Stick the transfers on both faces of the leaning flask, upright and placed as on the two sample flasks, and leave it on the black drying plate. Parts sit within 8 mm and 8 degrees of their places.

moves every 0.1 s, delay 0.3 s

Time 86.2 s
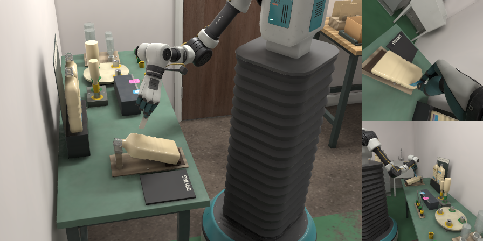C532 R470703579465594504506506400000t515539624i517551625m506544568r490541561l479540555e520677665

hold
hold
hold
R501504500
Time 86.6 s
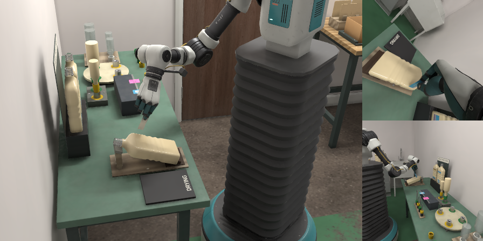C532 R470703578465593503506505400000t515539624i517551625m506544568r490541561l479540555e521678665

R500509498501499500500
R499510494
R499507491
R500506490
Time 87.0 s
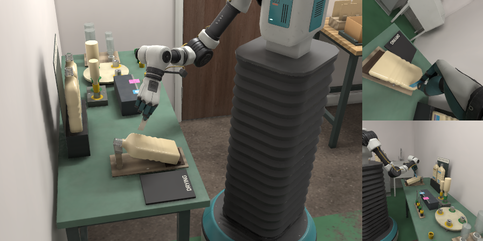C532 R470705578465594503507506400000t515539624i517551625m506544568r490541561l479540555e521678665

R501506490
R502506487498499500500
R502507484496499499500
R501509484494498499500
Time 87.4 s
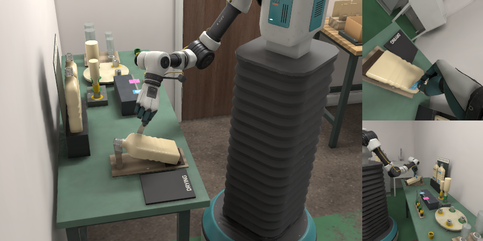C532 R469709574465593503507506400000t515539624i517551625m506544568r490541561l479540555e523679660

R500510487492498499500
R500507493494498499500
hold
hold
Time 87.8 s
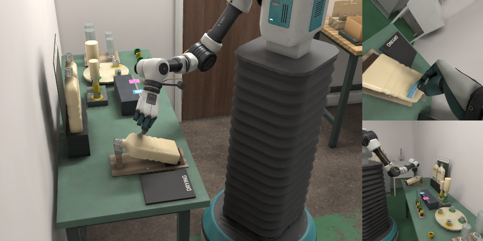C532 R469713568466594495510498400000t515539624i517551625m506544568r490541561l479540555e524680657

hold
hold
hold
R502497500
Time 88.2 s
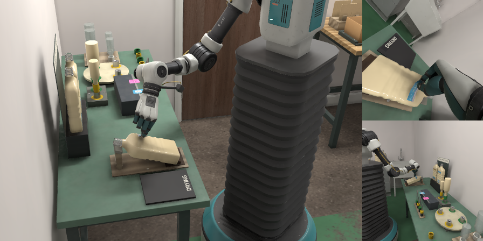C532 R469714567467594493510496401000t515539624i517551625m506544568r490541561l479540555e524680657

hold
hold
hold
R499505496497498499500t501505499i500498499
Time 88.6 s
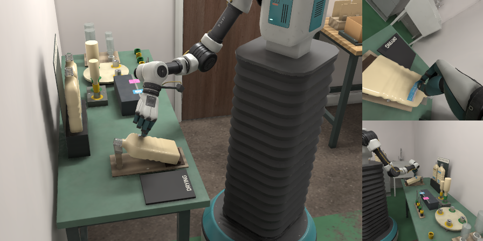C532 R469714567467594493510496401000t515539624i517551625m506544568r490541561l479540555e524680657

R497512493493497498500
R496512494494498499500
R498508496496499500500
R499506497496499499500
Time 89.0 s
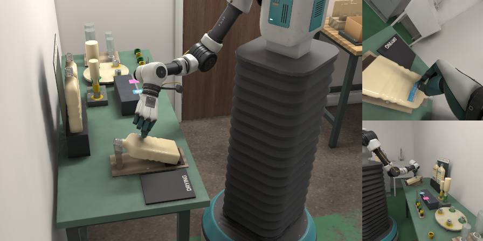C532 R469716565469594488513491401000t515538625i517550625m506544568r490541561l479540555e524680657

R500505499496499499500
R500505499
Rt501504499i500499500
R500504499t500501500i500500501
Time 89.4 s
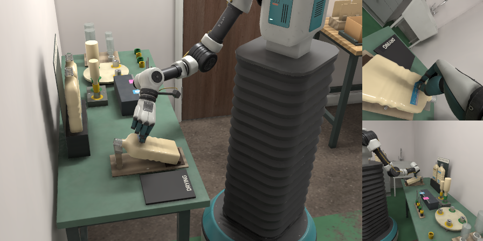C532 R467719564470593481514485402000t515538625i517550625m506544568r490541561l479540555e525680657

Rt500499500i500501500
Rt500496500i499503501
Rt500494500i499505501
Rt500492500i498513501m500500503r500500502l500500502
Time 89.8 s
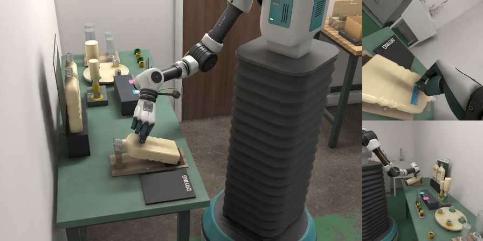C532 R467719564470593481514485402000t515538625i517550625m506544568r490541561l479540555e525680657

Rt500492500i498514500m500500505r500499503l500499503
Rt501492500i499512498m500500505r500499503
Rt502485502i499514498m500500502r500499503l500499503
R500502498t501485502i500503500m500500502r500500502
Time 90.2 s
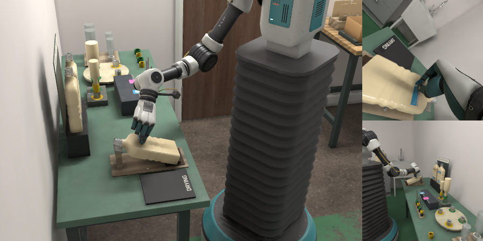C532 R468720564470593481514485402000t514537623i516556626m506544570r490541562l478540557e525680657

R501502497t500489502i499501501r500500502
R502503497t500495502i500500501
R502503497t500498501i500503500
R501503496t500498501
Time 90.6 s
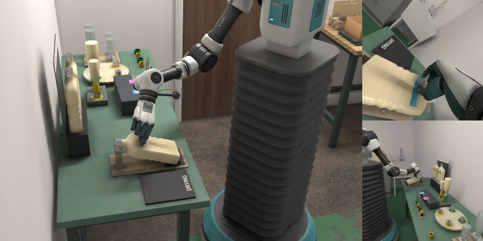C532 R467719563470593481514484402010t516530623i515567625m506544574r490540566l478539559e525680656

R501503495t500494501i500505500
R501503494t500492500i500505500
R501504494t500493500i500504500
R501504494t500494500
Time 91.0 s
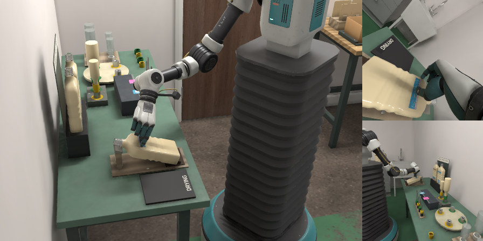C532 R468719562470593481514485402016t515526624i515570625m506544574r490540566l478539559e525679654

R501503496500499500500t500492500i500505500
R502498501502499500500t500493500
R503494507505498501500t500494501
R501494515509496503500t500497501
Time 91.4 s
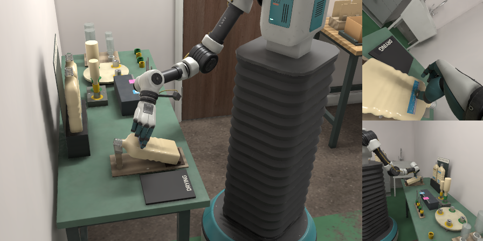C532 R468718560470593481514485402027t515517624i515575625m506544574r490540566l478539560e525679652

R499499521513495504500t500501500
R497505516510496503500t500503500
R497508506505498501500
R499506501
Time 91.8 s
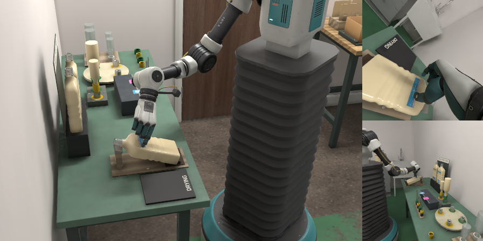C532 R468718566467594491519498402033t515512624i515578625m506544574r490540566l478539560e523679654

R501502501t500501500
R504492502501500500500
R507482502i500501501
R508475501
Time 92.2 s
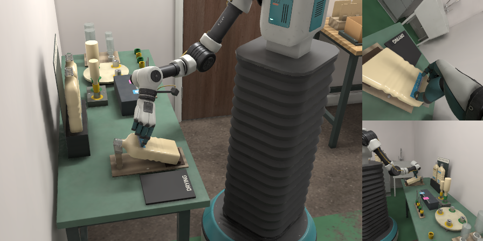C532 R467719567466594494521502402031t515515624i515578625m506544574r490540566l478539560e523678654

R509477502
R506485501i500499500
hold
hold
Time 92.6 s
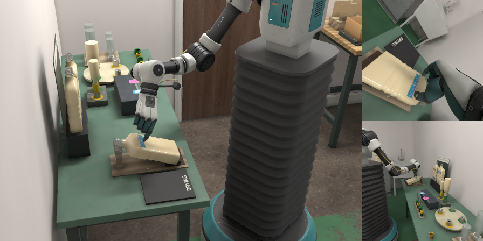C532 R469712568466594495521502402031t515515624i515579626m506544574r490540566l478539560e522678655

hold
hold
R502498500
R502496507501498501500t500493500i500508500
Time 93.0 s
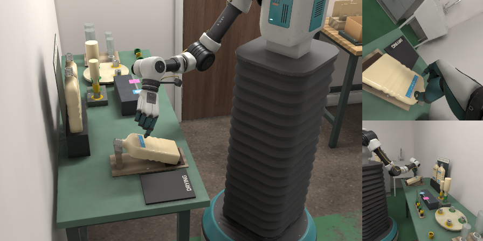C532 R470711568467594495521503402031t515515624i515578626m506544574r490540566l478539560e522678655

R501493520503493502500
R498494536506487504500
R495498552509480506500
R493501562511475506500
R492502566511472506500
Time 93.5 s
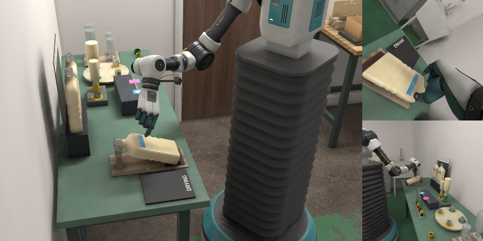C532 R470709573465594496528506404040t515509624i515585626m506544574r490540566l478539560e520677662

R491500566511470505500
R491499566512468504500
R490498566513468503500
R489499567513469502500
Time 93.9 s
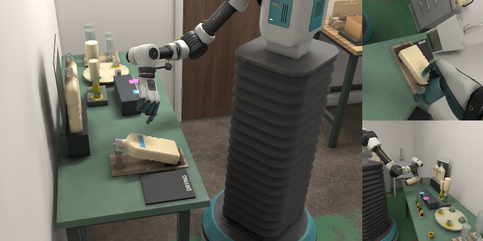C532 R466710599458591495559523422041t515508624i515586626m506544574r490540566l478539560e514670682

R489499566513471500500
R490500566513473499500
R490499567512475498500
R491497567511476497500
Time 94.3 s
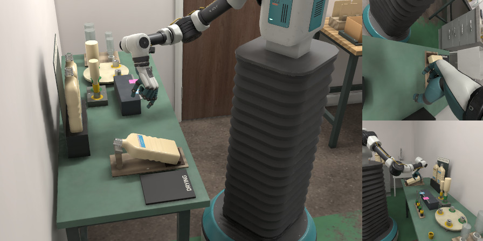C532 R462710627458590491585536461041t515508624i515586626m506544574r490540566l478539560e509658697

R491495563510477496500
R492496560509478495500
R494501546507483495500
R497508528505490497500
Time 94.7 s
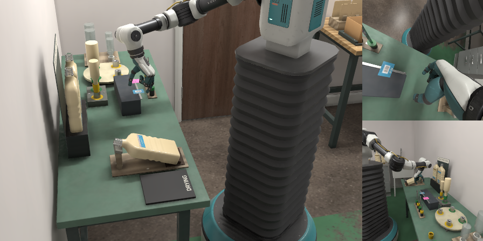C532 R458710655464593491593536501041t515508624i515586626m506544574r490540566l478539560e507644708

R499510513503495499500
R501505504
R501500500
R501499499500500500500
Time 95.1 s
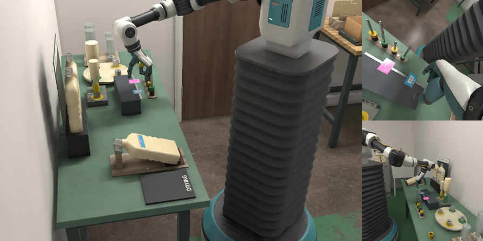C532 R456712672471595492593530523041t515508624i515586626m506544574r490540566l478539560e507640711

hold
hold
R501510499
R502521499
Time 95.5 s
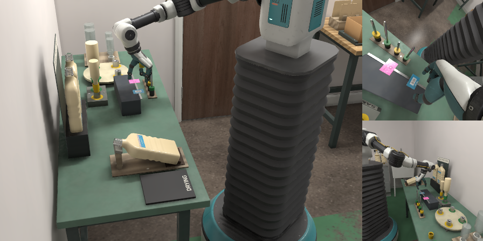C532 R456713673472596492592530524041t515508624i515586626m506544574r490540566l478539560e507641711

R502524499
R501520499
R501517499
R500513499
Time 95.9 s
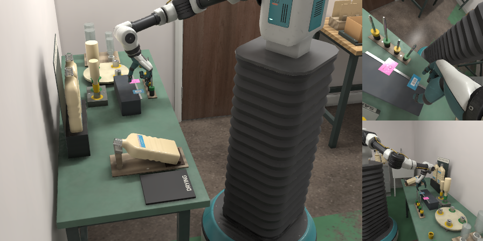C532 R456719673472596492593529524041t515508624i515586626m506544574r490540566l478539560e508646708

R500511499
R500509499
R499503499
R497498498
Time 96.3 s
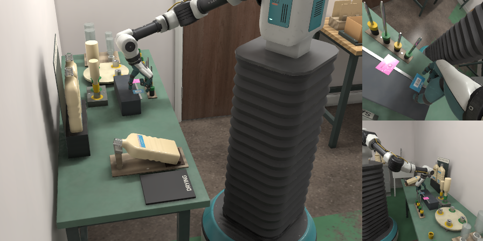C532 R456726673472596492592529524041t515508624i515586626m506544574r490540566l478539560e509651705

R496495498
R496494498
R495492498
R495492498t500502500i500497500
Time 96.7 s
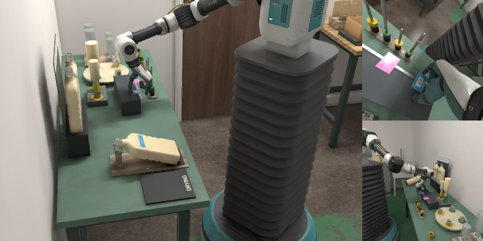C532 R455728672472596492592529524041t515508624i515586626m506544574r490540566l478539560e509652704

Rt500506500m500500499r500500499l501500499
R502497499t500505500i500497500m500499500r500501500l501500500
R504498500t500501500i500500499r500501500
Rt500504500i500495500m500500499r500500499l500500499
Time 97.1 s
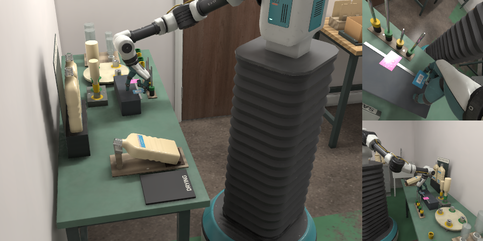C532 R453726672472596492592529524040t515509624i515585626m506544574r490540566l478539559e508652703

R503499500t500503500m500501500r500499500l500500501
R504499500t500504500i500495500
Rt500504500i500495500m500500501r500500501l500500501
R503498500i500495500
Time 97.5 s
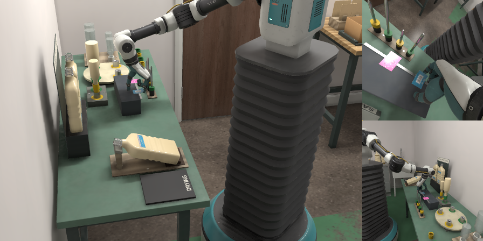C532 R453725672471596492592530524033t515514624i515581625m506543574r490540565l479539559e508651703

R503498500t500504500i500495500
R504498501t500504500i500495500
Rt500504500i500495500
R503499500t500504500i500495500
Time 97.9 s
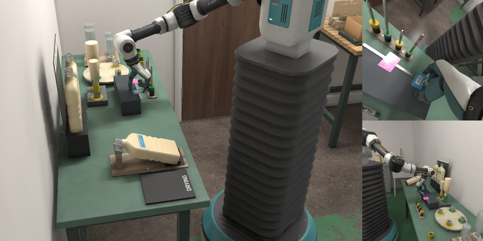C532 R455726672471596492592530524025t515519624i515574625m506544574r490540566l478539560e509651705

R503499500t500504500i500495500
R504499500t500504500i500495500
R504498500t500504500i500495500
R504499500t500505500i500495500
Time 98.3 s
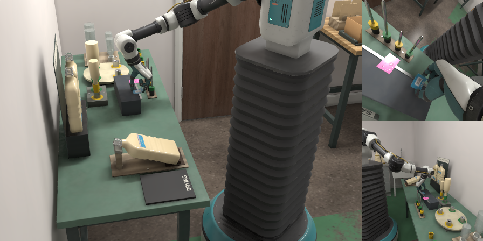C532 R456726673472596492592529524018t515523624i515569626m506544574r490540566l478539560e509651706

R504499500t500505500i500495500
R504499500t500505500i500494500
R504499500t500505500
R504499500t500505500i501495500
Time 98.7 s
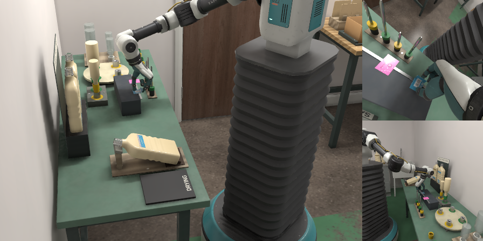C532 R457726673471596492592530524010t515528625i516563626m506544574r490540566l478539560e510650707

R504499500t500505500
R504499501t500502499i501497499
R502499500t500506498i501494498m500500498r500500498l501500498
Rt499502500i499500500m499500500r500500499l501500500
